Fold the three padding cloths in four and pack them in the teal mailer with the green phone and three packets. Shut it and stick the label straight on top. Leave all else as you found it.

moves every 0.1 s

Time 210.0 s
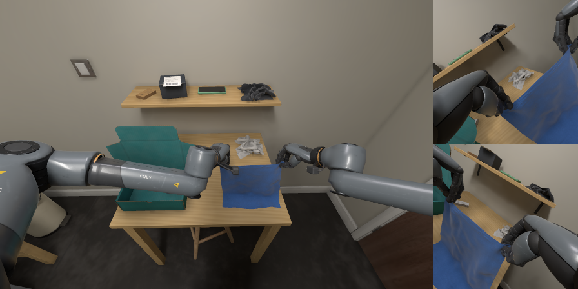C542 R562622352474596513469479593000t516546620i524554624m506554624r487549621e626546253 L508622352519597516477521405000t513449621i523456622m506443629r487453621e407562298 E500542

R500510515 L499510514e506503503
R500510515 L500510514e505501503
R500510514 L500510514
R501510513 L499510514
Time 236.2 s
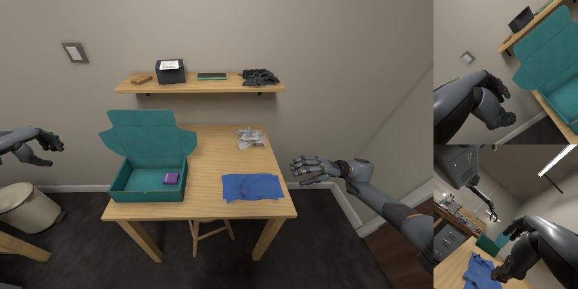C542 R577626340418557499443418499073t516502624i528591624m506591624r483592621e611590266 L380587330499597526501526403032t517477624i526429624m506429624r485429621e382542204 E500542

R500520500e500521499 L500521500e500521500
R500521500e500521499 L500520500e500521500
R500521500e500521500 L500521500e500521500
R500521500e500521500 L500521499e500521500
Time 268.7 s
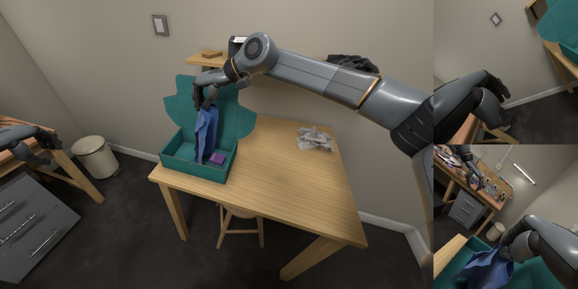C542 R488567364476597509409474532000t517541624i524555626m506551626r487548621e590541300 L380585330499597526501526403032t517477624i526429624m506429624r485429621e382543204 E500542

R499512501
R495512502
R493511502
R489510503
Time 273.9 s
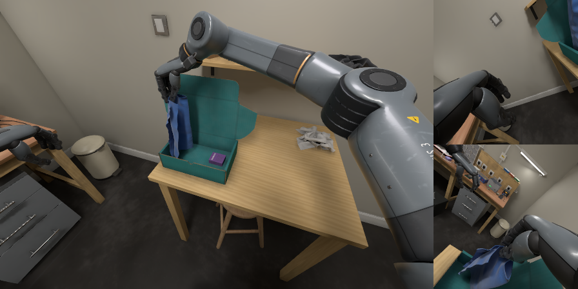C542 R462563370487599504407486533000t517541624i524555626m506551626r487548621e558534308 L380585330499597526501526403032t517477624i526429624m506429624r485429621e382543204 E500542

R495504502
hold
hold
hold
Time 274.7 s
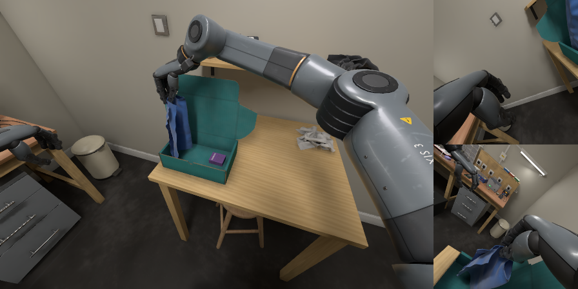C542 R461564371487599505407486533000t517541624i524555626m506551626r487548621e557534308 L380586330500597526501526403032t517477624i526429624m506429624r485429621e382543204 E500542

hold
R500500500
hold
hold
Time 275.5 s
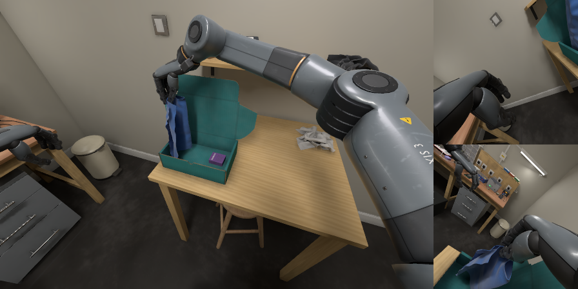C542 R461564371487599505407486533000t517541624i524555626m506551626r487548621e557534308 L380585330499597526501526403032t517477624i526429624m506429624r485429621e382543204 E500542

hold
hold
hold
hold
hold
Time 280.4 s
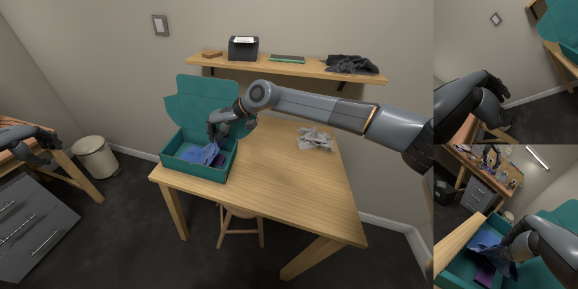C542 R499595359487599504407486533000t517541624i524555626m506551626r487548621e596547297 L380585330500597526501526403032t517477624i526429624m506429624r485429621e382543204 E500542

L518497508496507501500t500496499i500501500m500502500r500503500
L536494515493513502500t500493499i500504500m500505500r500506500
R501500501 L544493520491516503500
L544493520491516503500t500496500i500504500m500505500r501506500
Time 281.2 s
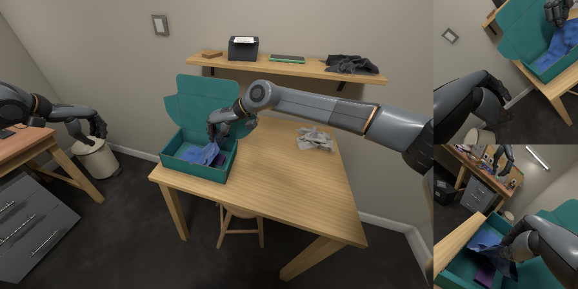C542 R499595359487599505407486533000t517541624i524555626m506551626r487548621e597547297 L409581342499600505464504407016t517470623i525436624m506438625r486440621e376532233 E500542

R500500500 L543493518492515503500t500497500i500504500m500505500r501506500
L543495517492515502500t500496500i500504500m500505500r501506500
L540501516493515504500i500504500m500505500e516480545
L537510515494514505500t500496500i500504500m500505500
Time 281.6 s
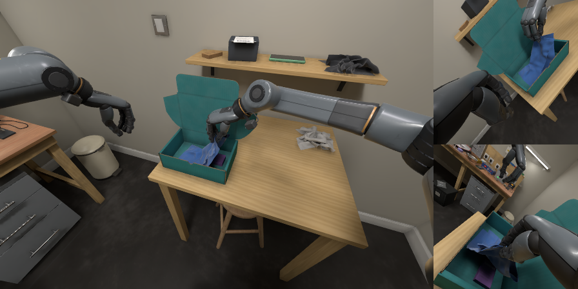C542 R499595359487599505407486533000t517541624i524555626m506551626r487548621e597547297 L429580349493599491441489420005t517465623i525442624m506445625r487448622e381523253 E500542

L535512514495514506500t500496500i500504500m500504500
L535515514495514506500t500496500i500505500
L535514514496513506500t500496500i500505500
L535514513496513506500t500496500
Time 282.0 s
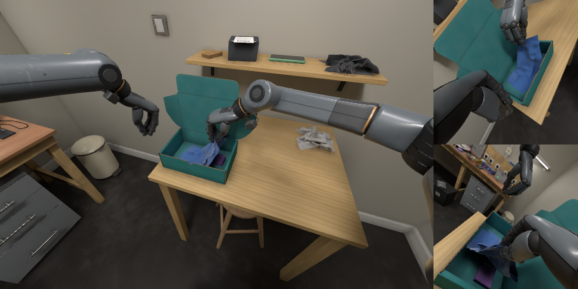C542 R499595359487599505407486533000t517541624i524555626m506551626r487548621e597547297 L444585356482597486428477435000t517461623i524447625m506449625r487448621e390519271 E500542

L535513513495514506500t500494498i500503499m500502499e529497536
L535514513495514505500t502484494i499509496m500505498e532500536
R501500500 L536514514496513505500t502482492i499511495m500506497e534504535
L534515513496512506500t501491497i500506498m500503499e534507532
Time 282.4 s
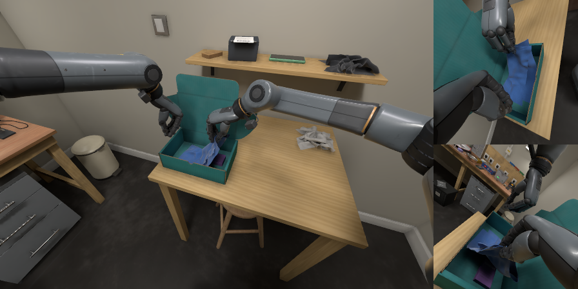C542 R499595359487599505407486533000t517541624i524555626m506551626r487548621e597547297 L459591362470594484418466453000t516457623i524448624m506450624r487448621e404520287 E500542

L523519508497508504500t501499500i500502500m500500499e524508522
R499500500 L511524503t501500500i500501500m500500499e510509511
L505526501e504510507
L505526501i500502499m500501500e504509506
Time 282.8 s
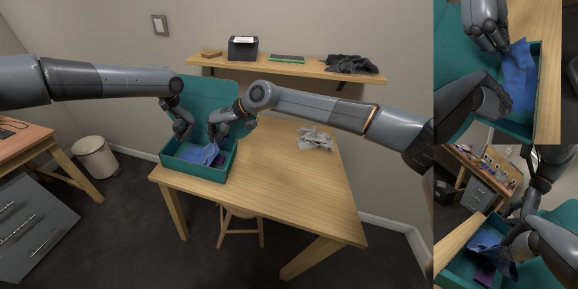C542 R499595359487599504407486533000t517541624i524555626m506551626r487548621e596548297 L466601364466592483417462460000t517459623i524447625m506449624r487448621e411524295 E500542

L506527502e505510507
L507526502e505510507
L504523501e503509505
L501519500e502508504
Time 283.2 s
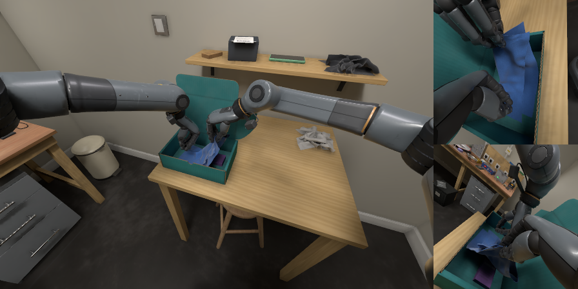C542 R499595359487599504407486533000t517541624i524555626m506551626r487548621e596548297 L468612365466592483416462460000t517459623i524448625m506450624r487448621e413528297 E500542

R500499499 L500518499e502506503
L500517500t501497499i500502499
L500518501
L500517500
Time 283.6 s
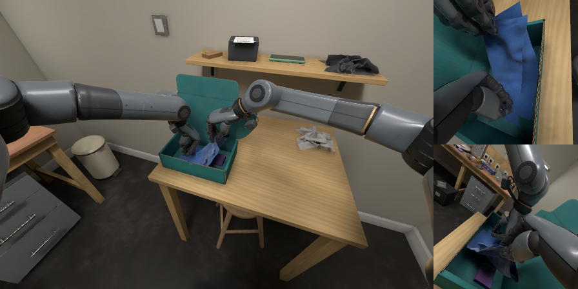C542 R499595359487599504407486533000t517541624i524555626m506551626r487548621e596547297 L468620365466593483416462460000t517459623i524447625m506450624r487448621e414531299 E500542

L500510500
R500500500
L500500500
hold
hold
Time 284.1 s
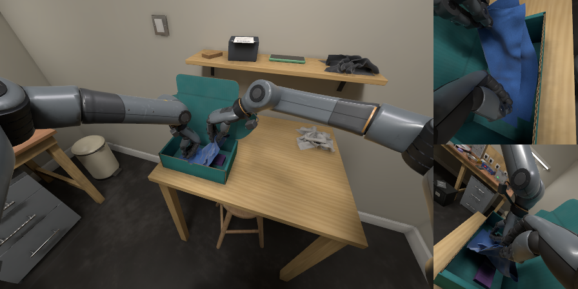C542 R499595359487599504407486533000t517541624i524555626m506551626r487548621e597548297 L468623365466593484416462460000t517459623i524447625m506450624r487448621e415533300 E500542

L500502500
L499505499
L499506499
L500506500
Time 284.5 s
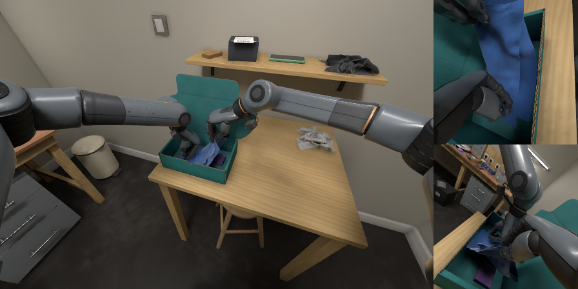C542 R499595359487599504407486533000t517541624i524555626m506551626r487548621e597548297 L468625365466593484416462460000t517459623i524447625m506450624r487448621e415534300 E500542

hold
hold
Lt501488496i499508497m500505498r500504499
Lt503478491i499513495m500508497
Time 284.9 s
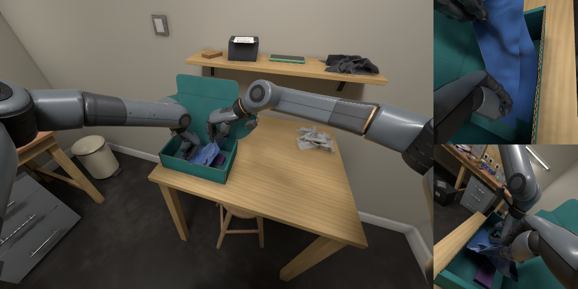C542 R499595359487599504407486533000t517541624i524555626m506551626r487548621e597548297 L468626365466593484416462460000t517457623i524448624m506450624r487450621e415534300 E500542

Lt504474488i499516493m500509496r500503500
L500501500
Lm500509495
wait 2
L500501499
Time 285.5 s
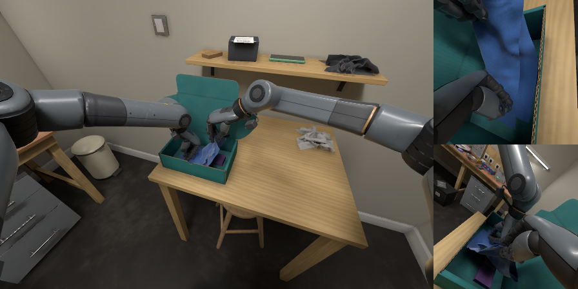C542 R499595359487599504407486533000t517541624i524555626m506551626r487548621e597548297 L468626365466593484416462460000t516455622i524448625m506451624r487452621e415534300 E500542

L500502500
hold
L500500500
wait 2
L500501500
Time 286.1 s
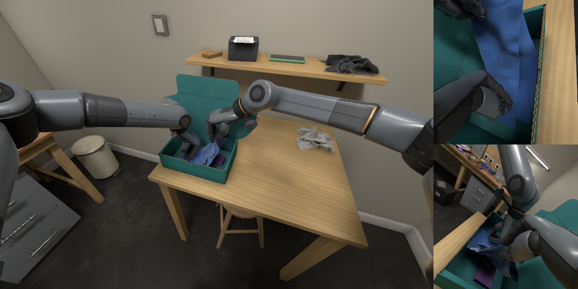C542 R499595359487599504407486533000t517541624i524555626m506551626r487548621e597548297 L468626365466593484416462460000t516455622i524448625m506451624r487452621e415535300 E500542

hold
hold
hold
L500501499
hold
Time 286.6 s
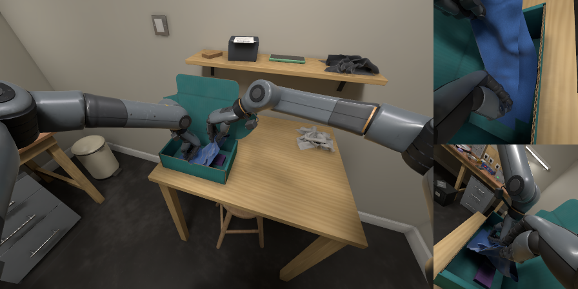C542 R499595359487599504407486533000t517541624i524555626m506551626r487548621e597548297 L468627365466593484416462460000t516455622i524448625m506451624r487452621e415535300 E500542

L500501500
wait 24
L500501500
hold
L500502500
hold
hold
L500501497
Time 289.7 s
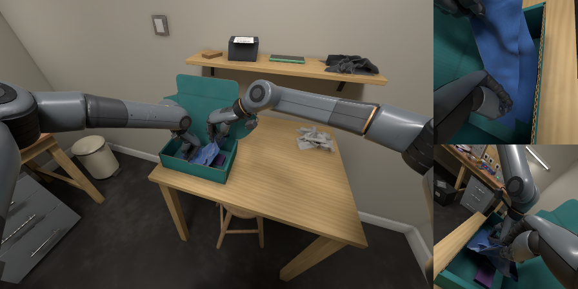C542 R499595359487599505407486533000t517541624i524555626m506551626r487548621e597548297 L468627365466593484416462460000t516456622i524449624m506451624r487452621e415535301 E500542

L501501495
L501502494
L501501493
L501501492
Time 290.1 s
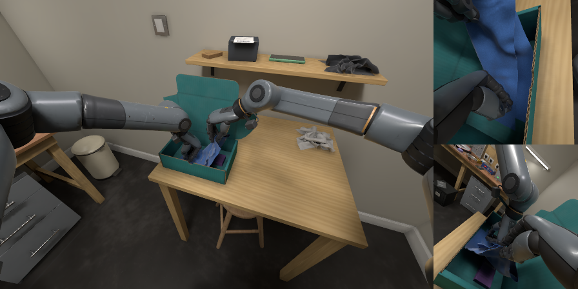C542 R499595359487599504407486533000t517541624i524555626m506551626r487548621e597548297 L469627362466593484416462460000t516456622i524449624m506451624r487452621e414534300 E500542

L502502493
L502501493e500496499
L502501493e500494498
L501501494
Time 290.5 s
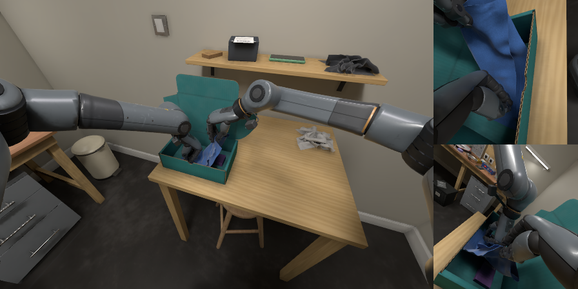C542 R499595359487599504407486533000t517541624i524555626m506551626r487548621e596548297 L470627360466593484416462460000t516456622i524449624m506451624r487452621e414532299 E500542

L502501494
R499500500 L501501495
hold
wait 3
L499500500
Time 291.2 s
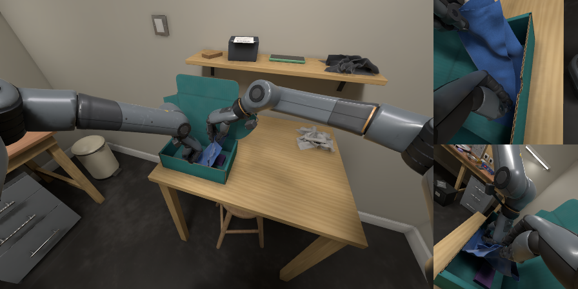C542 R499595359487599504407486533000t517541624i524555626m506551626r487548621e596548297 L470627358466593484416462460000t516456622i524449624m506451624r487452621e413532299 E500542

L499495501
L499488502
L499484502
L499482502
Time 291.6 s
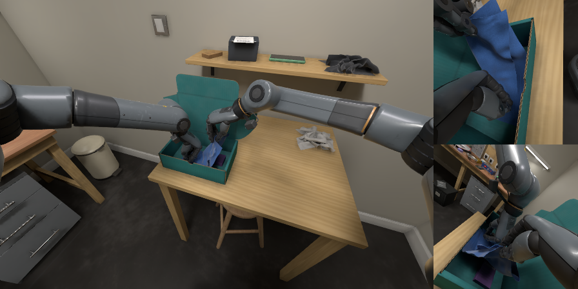C542 R499595359487599504407486533000t517541624i524555626m506551626r487548621e596548297 L470623359466593484416462460000t516455622i524449625m506451624r487452621e413530298 E500542

L497475502
L495468503t504480491i499514494m500505497r500496500e496486492
L494464503t502486494i499509496m500503498e496486492
L494464503t501494497i500505498m500501499e496487492
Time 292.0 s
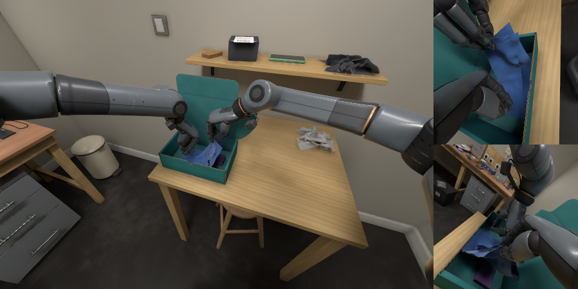C542 R499595359487599504407486533000t517541624i524555626m506551626r487548621e596548297 L468610360466593484416462460000t516455622i524448625m506450625r487449621e411525295 E500542

L494463504t500500499i500501499m500499500r500499500e497487492
L492465504500500499500t500502500i500501500m500499500
R501500500 L480472503501499497500
R500500500 L467479501503498495500i500501500
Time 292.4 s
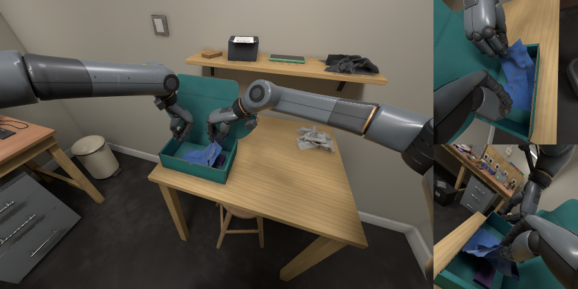C542 R499595359486599504407486533000t517541624i524555626m506551626r487548621e596548297 L463596362468594485416465459000t516458622i524447625m506449625r487448621e407521290 E500542

L460482500504498494500t500500499
L459482501504498493500e475500476
L460483501503497493500e478500477
L461483501503497493500t500499500e480502478
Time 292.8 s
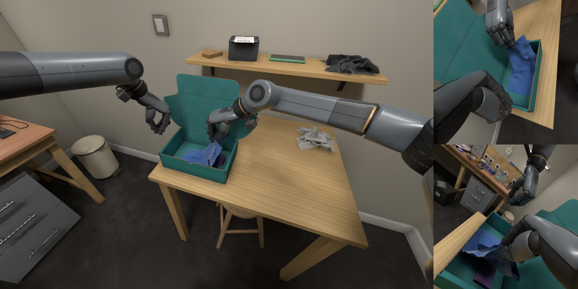C542 R499595359487599504407486533000t517541624i524555626m506551626r487548621e597548297 L446588362478597489414476454000t516459622i524448625m506449625r487448621e396521280 E500542

R501500500 L462483501503498493500
L461483501503498494500t500498500i500501499m500501500
L460483501503498494500
L463484501503498494500
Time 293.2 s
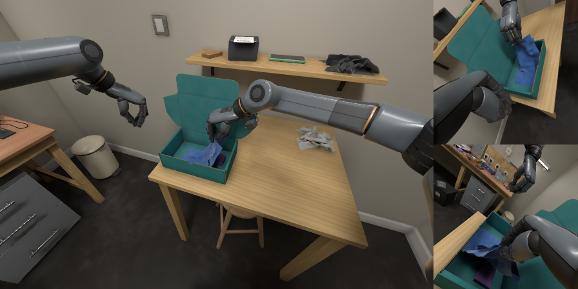C542 R499595359487599504407486533000t517541624i524555626m506551626r487548621e597548297 L431582363487599493414486451000t516459622i524448625m506449625r487448621e389523271 E500542

L478490500502499496500t501498500i500502500
L493497500
hold
Lm500501499
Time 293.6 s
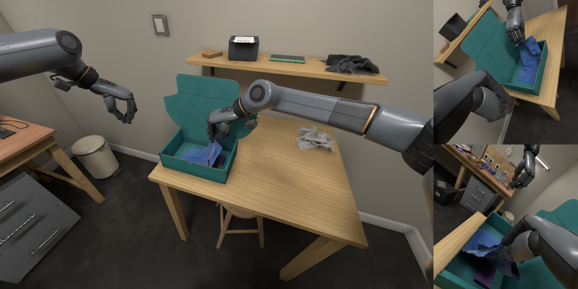C542 R499595359487599504407486533000t517541624i524555626m506551626r487548621e597548297 L424578363493600496414491450000t516459623i524448625m506449625r487448621e387524269 E500542

hold
Li500502499
R500501499
R500505499500500499500 L500499499
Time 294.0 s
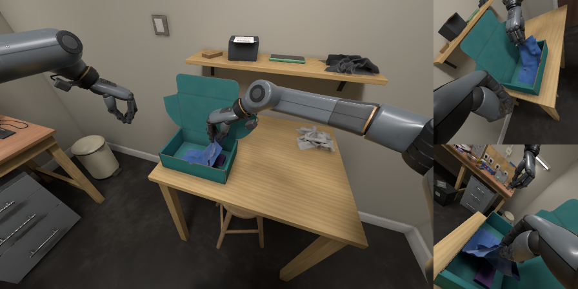C542 R499596359487599504407486533000t517541624i524555626m506551626r487548621e597548297 L424578363492600495414491450000t516459623i524448625m506449625r487448621e387524269 E500542

R501508499500500498500
R501510500
R500510500499500498500
R499509500499500497500
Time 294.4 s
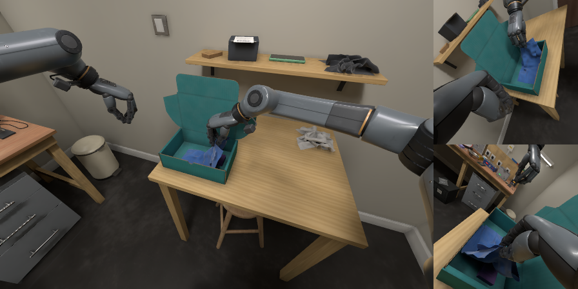C542 R499600359490599504406489533000t517541624i524555626m506551626r487548621e596548297 L424578363492600495414491450000t516459623i524448625m506449625r487448621e387524269 E500542

R496507500499500497500
R492506502498500496500
R488505504498500495500
R484504505499500495500
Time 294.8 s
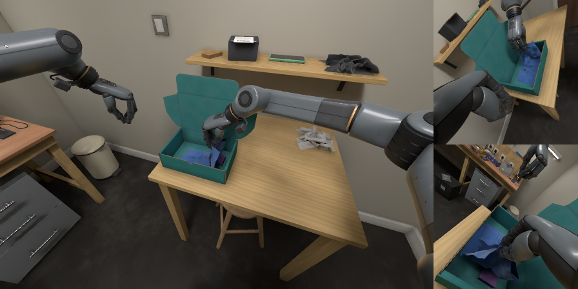C542 R496603360496600501406496533000t517541624i524555626m506551626r487548621e591547301 L424578363492600495414491450000t516459623i524448625m506449625r487448621e387524269 E500542

R482505505499500495500 Lt501497500i500503499
R483505505498500495500 L500500500
R484506505498500495500
R485506505499500496500 Lt500498499i500502500
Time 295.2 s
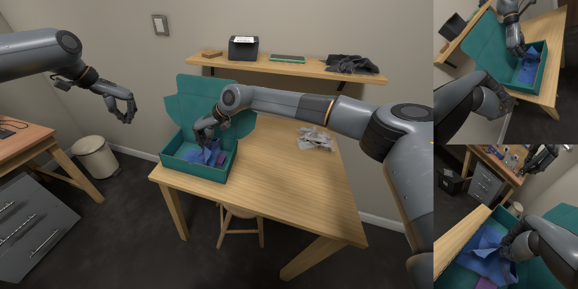C542 R488605362504600498406504533000t517541624i524555626m506551626r487548621e581546305 L424578363492600495414491450000t516458623i524447625m506449625r487448621e387524269 E500542

R485508505499500496500
R485508505499500496500 Li500502499
R485508505499500496500
R486509504499500496500 L500500500t501497499i500503498
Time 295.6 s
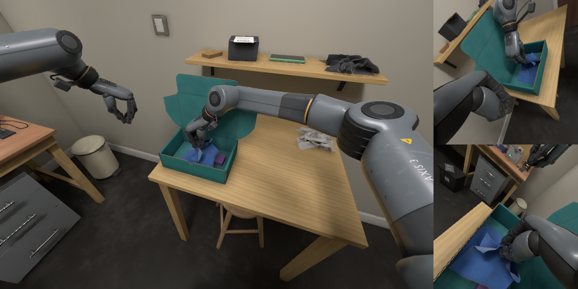C542 R482609364510599496406510533000t517541624i524555626m506551626r487548621e571547308 L424578363492600495414491450000t516458623i524448625m506449625r487448621e387524269 E500542

R487510504499500496500 Li500503499
R488510504499500497500
R488510504499501497500
R489511504 Lt501498499i500502499
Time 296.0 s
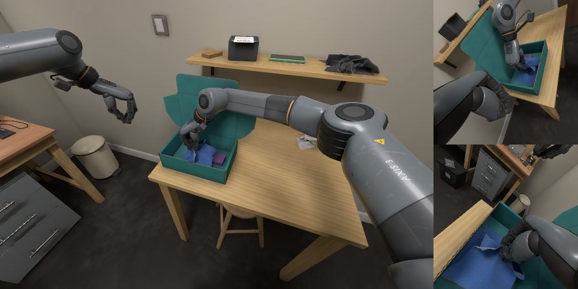C542 R477613366515599494407516533000t517541624i524555626m506551626r487548621e562549310 L424578363492600495414491450000t516458623i524448625m506449625r487448621e387524269 E500542

R490511503500500498500
R491511502
R492510502
R494510502500500500500
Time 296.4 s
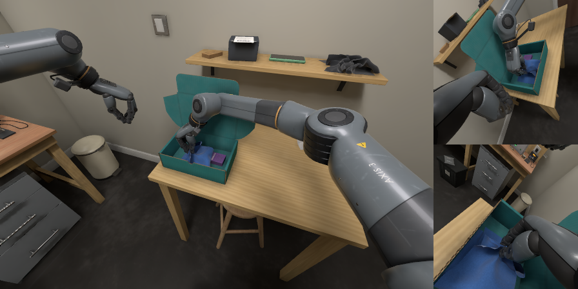C542 R473618367516599494407517533000t517541624i524555626m506551626r487548621e556552310 L424578363492600495414491450000t516458622i524447625m506449625r487448621e387524269 E500542

R495509502
R495508502
R496505501
hold
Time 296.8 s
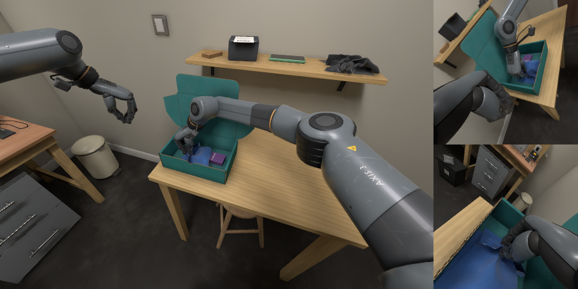C542 R471621368516599494407517533000t517541624i524555626m506551626r487548621e553554310 L424578363492600495414491450000t516458622i524447625m506449625r487448621e387524269 E500542

R500501500
hold
hold
R499500500
R497501500501500502500
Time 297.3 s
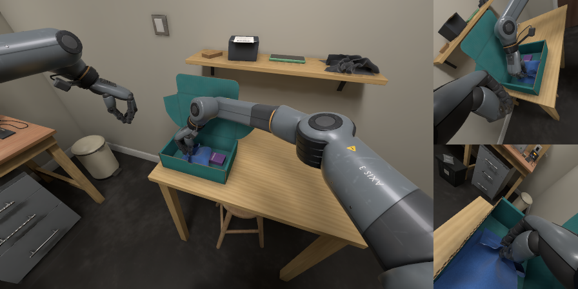C542 R471621368516599494407517533000t517541624i524555626m506551626r487548621e552554310 L424578363492600495414491450000t516458622i524447625m506449625r487448621e387524269 E500542

R496501499
R498501500501500502500t504530485
R498500500501500502500t503521490i499486494m500494495r500504500
R499500500500500502500t501502497i500502499m500506498r499514501
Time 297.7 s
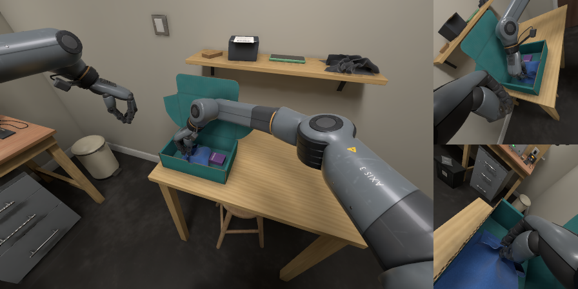C542 R470622368513599496407514533000t517541624i524555626m506551626r487548621e553555310 L424578363492600495414491450000t516458622i524447625m506449625r487448621e387524269 E500542

R500500500500500502500t500488500i501511500m500511500r499515500
R500500500501500502500t500486500i501513500m500514499r499510500
Rt500486501i501509499m500511500r499507499
R500500500500500501500t500494500i500502499m500505499
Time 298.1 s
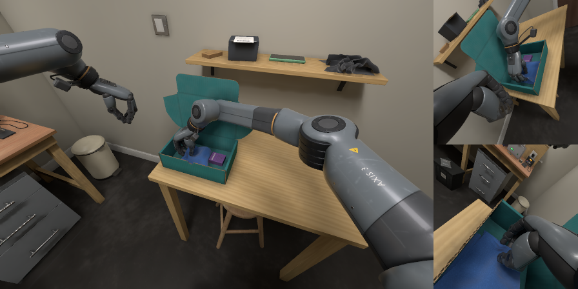C542 R470622368511599496406511533020t517529623i525567625m506565625r486563621e554556310 L424578363492600495414491450000t516458622i524447625m506449625r487448621e387524269 E500542

R500500500500500502500m500501500
R500500500501500503500
R499499501502500504500
R497498501503500507500
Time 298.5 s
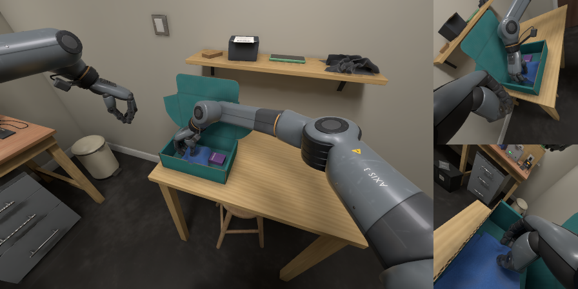C542 R469622368506600498406507533022t517528623i525566625m506566624r486566621e556557310 L424578363492600495414491450000t516458622i524447625m506449625r487448621e387524269 E500542

R496497501503500508500
R497498502503500508500
R497498501503500508500
R497498501502500508500
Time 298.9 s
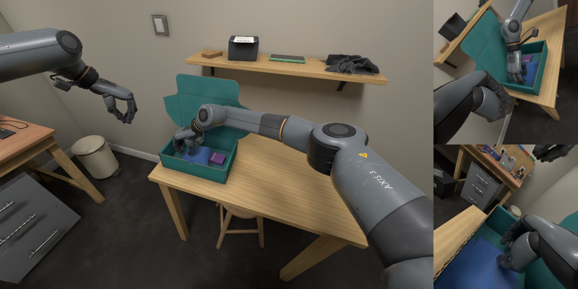C542 R467621369494600502406494533022t517528623i525566625m506566625r486566621e561560310 L424578363492600495414491450000t516458622i524447625m506449625r487448621e387524269 E500542

R496498501503500508500
R495497501503500508500
R498490500
R501484500500500502500 Lt501497500i500503499
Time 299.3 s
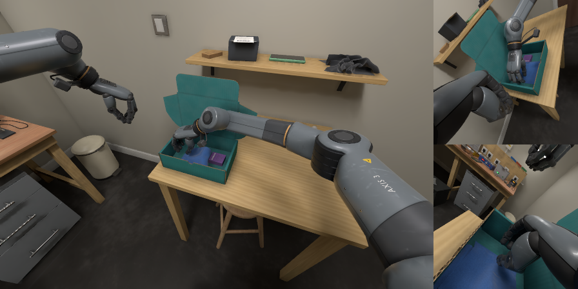C542 R465619369484599506407483533022t517528623i525566625m506566625r486566621e564563309 L424578363492600495414491450000t516458622i524447625m506449625r487448621e387524269 E500542

R502480499
R502481499
R502480499 Lt500498499i500502499
R502480499
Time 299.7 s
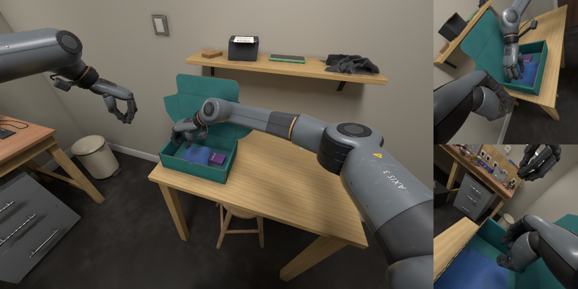C542 R466610369484598506407483533022t517528623i525566625m506566625r486566621e566558309 L424578363492600495414491450000t516458623i524447625m506449625r487448621e387524269 E500542

R502481499
R502482499
R502489499
hold
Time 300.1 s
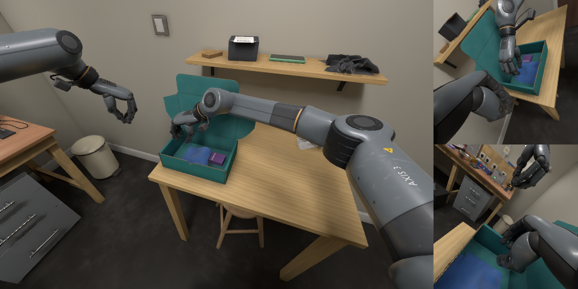C542 R467603369484598506407483533022t517528623i525566625m506566625r486566621e568554309 L424578363492600495414491450000t516458623i524447624m506449625r487448621e387524269 E500542

R500499500
Lt501497500i500503500
hold
Li500503499
R506496498501501501500t500495500i500505500m500505500r500505500 L502499497501496499500t501499500i500501499m500499500r500499500
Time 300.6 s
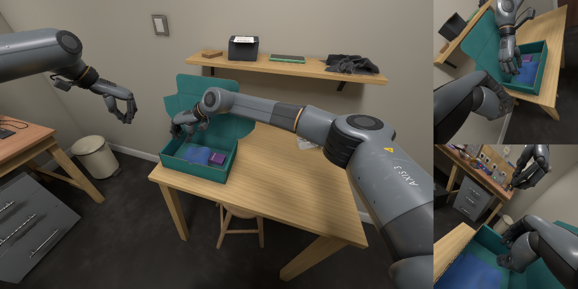C542 R467603369484598505407483533022t517528623i525566625m506566625r486566621e568554309 L424578363492600495414491450000t516458623i524448625m506449625r487448621e387524269 E500542

R517488494501504502500 L505497492504490497500t501506500i501494500m500493500r499492500
R527482490502507503500 L508494488505487496500t500514501i501489501m500489501r499487500
R529480488502508504500 L510493486506486496500t500516500i501488500m500486500r499489500
R528481489501508504500 L510494486506485496500t500511500i501489500m500489500r499492500
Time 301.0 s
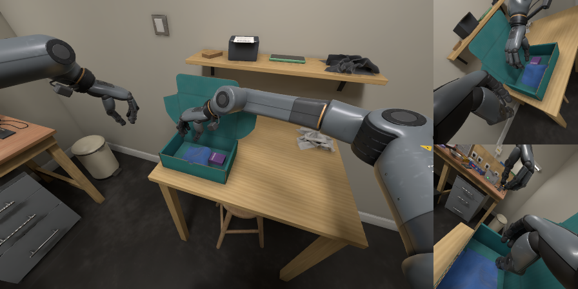C542 R476596366480597510411478541031t517523623i526571625m506571625r485570621e581549306 L427576359497600501424499435015t517469624i525438625m506438625r486438621e382524260 E500542

R527482490501507503500 L509496487505485496500r499494500
R520486493501505502500e524493487 L507497490504489497500
R509493496e511512495 L503498495502495498500
R502499499499501500500e503528501
